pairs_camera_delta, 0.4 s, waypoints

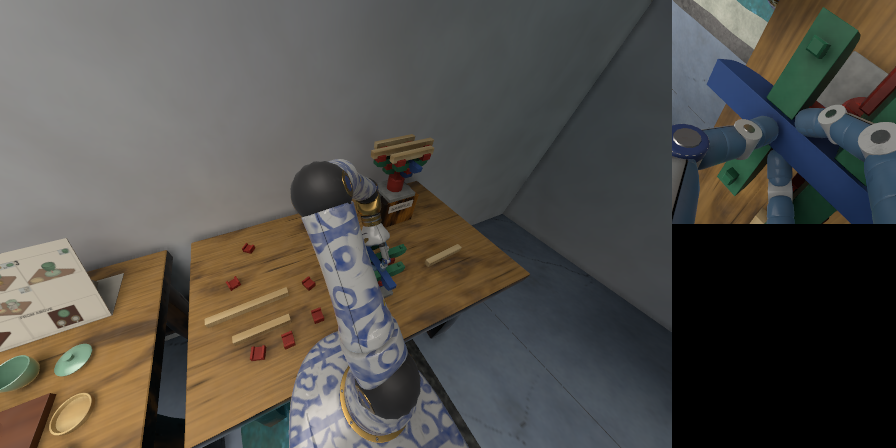R 142 137 724, 22 93 28, -36 -19 91, 18, tips 0 -13 144, 17 7 146, -18 7 146. Base. Head -24 45. Camera 802, 0 -71 -70

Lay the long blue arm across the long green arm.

position x=+0 y=+2 z=+2 rotation rx=+0.1 ry=-0.1 rz=+0.0 grip=-15 thumb thumb_x=+0 thumb_y=+1 thumb_z=+0 index index_x=-6 index_y=-1 index_z=-2 middle middle_x=+6 middle_y=-1 middle_z=-2
